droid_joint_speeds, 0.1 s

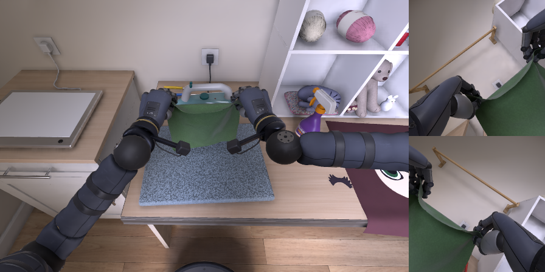R joints 76 49 -100 125 -20 -63 100, 577 -98 982, 72 20 -67, 64 18 74, 0, tips 16 48 121, 23 58 126, 4 53 124, -13 50 122, -27 52 109. L joints 19 25 -34 126 -16 -54 42, 569 95 983, 73 -14 -66, -65 12 -75, 0, tips 16 -50 120, 21 -57 126, 4 -53 124, -13 -51 122, -27 -53 110. Torso joints 660. Base. Head 0 50. Camera 127 0 1367, 64 0 -77, 0 -100 0

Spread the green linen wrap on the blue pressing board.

[0.31, -0.18, 0.03, -0.45, 0.52, 0.35, -0.13, 1.00, 0.000, 0.000, 0.000, 0.000, 0.000, 0.000, 0.000, 0.000, 0.000, 0.000, 0.000, 0.000, 0.000, 0.000, 0.000, 0.46, -0.05, 0.03, -0.39, 0.43, -0.07, -0.11, 1.00, 0.000, 0.000, 0.000, 0.000, 0.000, 0.000, 0.000, 0.000, 0.000, 0.000, 0.000, 0.000, 0.000, 0.000, 0.000, 0.012, 0.000, 0.000, 0.00, 0.00, 0.00]
